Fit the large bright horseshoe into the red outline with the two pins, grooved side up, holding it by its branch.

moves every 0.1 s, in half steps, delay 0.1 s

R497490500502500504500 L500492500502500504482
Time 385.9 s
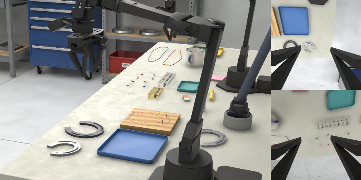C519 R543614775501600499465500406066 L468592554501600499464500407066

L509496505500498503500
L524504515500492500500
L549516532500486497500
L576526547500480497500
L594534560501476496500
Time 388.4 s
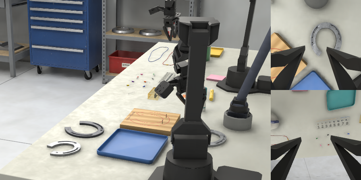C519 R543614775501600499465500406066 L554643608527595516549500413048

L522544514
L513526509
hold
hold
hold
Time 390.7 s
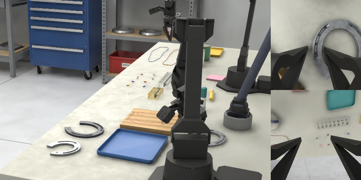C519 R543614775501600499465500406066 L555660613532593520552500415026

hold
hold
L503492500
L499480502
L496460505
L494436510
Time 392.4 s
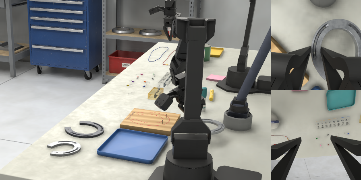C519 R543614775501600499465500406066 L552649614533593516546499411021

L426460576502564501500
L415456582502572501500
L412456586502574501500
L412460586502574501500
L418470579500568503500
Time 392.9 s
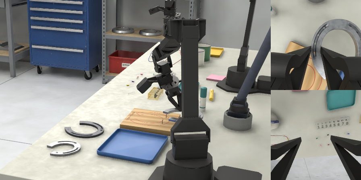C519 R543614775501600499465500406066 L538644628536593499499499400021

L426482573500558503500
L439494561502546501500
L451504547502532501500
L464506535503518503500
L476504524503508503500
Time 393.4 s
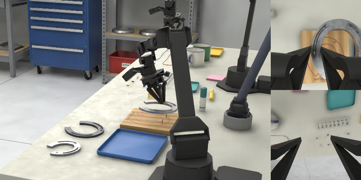C519 R543614775501600499465500406066 L525645640532593485462498407021

L487498518504504501500
hold
hold
hold
hold
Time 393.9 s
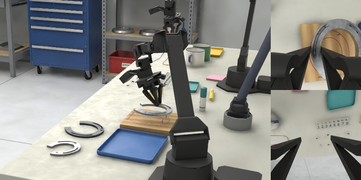C519 R543614775501600499465500406066 L523647641532593483459497409021

hold
L493490515506498500500
L489496519510496498500
L486500522
L485500524510496498500
L486498519507496498500
L490492518
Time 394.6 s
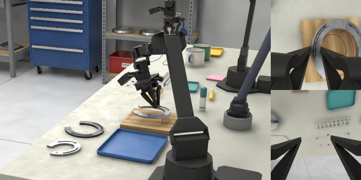C519 R543614775501600499465500406066 L521650643533593486460500408021

L493488515
hold
hold
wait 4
L498490511
L499496510506498500500
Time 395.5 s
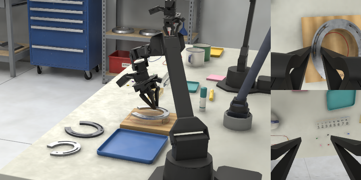C519 R543614775501600499465500406066 L520651644533593486461500408021

L499496507504498498500
L500494503501500498500
L503492503501500498500
L506490505503500500500
L502490510506500500500
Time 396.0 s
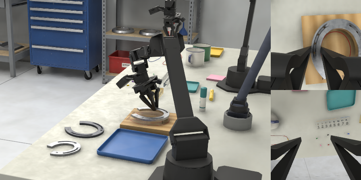C519 R543614775501600499465500406066 L521653644534593486461500408021

L499492513
L496492510506498500500
L496490507503498500500
L500488506
L503488505
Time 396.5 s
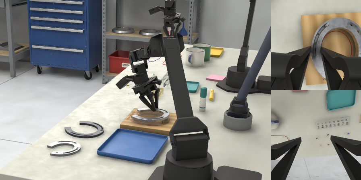C519 R543614775501600499465500406066 L520653644534593486460501408021

L506488505501500498500
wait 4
L505484507
L503486505502500501500
L500486503
L499486502500498500500
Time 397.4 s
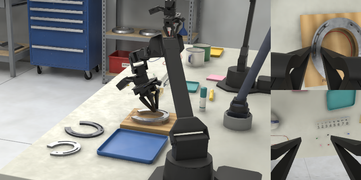C519 R543614775501600499465500406066 L521654644535593485460500408021

L500484506503498500500
L505486510504498501500
L502486513
L499486513
L495486509
L495484506
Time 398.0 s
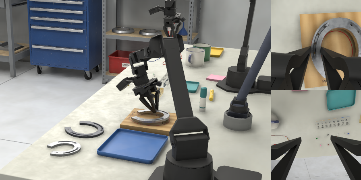C519 R543614775501600499465500406066 L521655644534593484460499408021

L499482504503498500500
L503484505
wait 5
L503472505504498501500
L505464504507498504500
L505466504510498506500
L503470505515498510500
L503470508515498513500
L503470508515498513500
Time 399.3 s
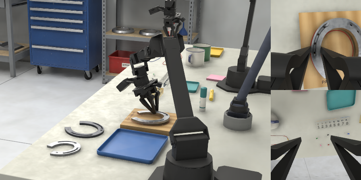C519 R543614775501600499465500406066 L521656643532594486461500408021

hold
hold
hold
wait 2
L505460510
L505454510509498502517
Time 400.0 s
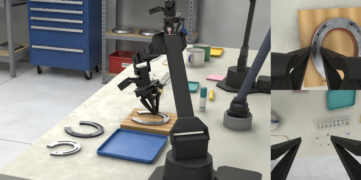C519 R543614775501600499465500406066 L521656643529595489461501408021

hold
L505454510509500502500
hold
L501460508
L499446510
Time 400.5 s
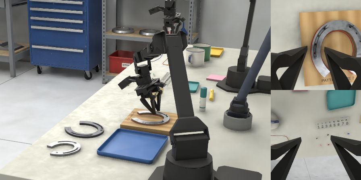C519 R543614775501600499465500406066 L521655643529595489461501408038

L499428510
L499398507
L500374500
L503364481
L504362461
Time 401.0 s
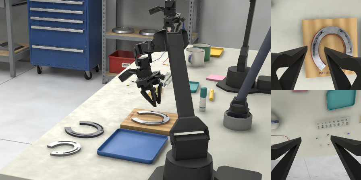C519 R543614775501600499465500406066 L522643642529595488461500408038

L506374444
L508390433
L506412441
L504432456
L501452474
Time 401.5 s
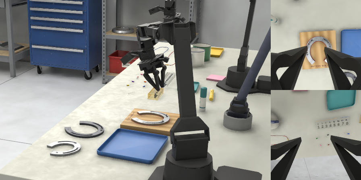C519 R543614775501600499465500406066 L524627631528595490461502408038

hold
L498472493
hold
hold
hold
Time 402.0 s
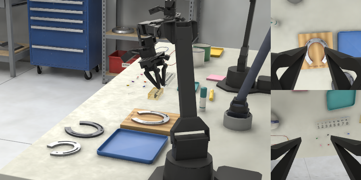C519 R543614775501600499465500406066 L524626630528595489461501408038

hold
hold
hold
hold
hold
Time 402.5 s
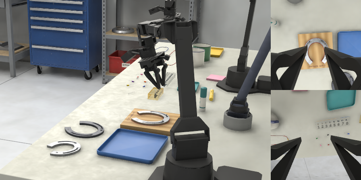C519 R543614775501600499465500406066 L524626630528595489461501408038

done
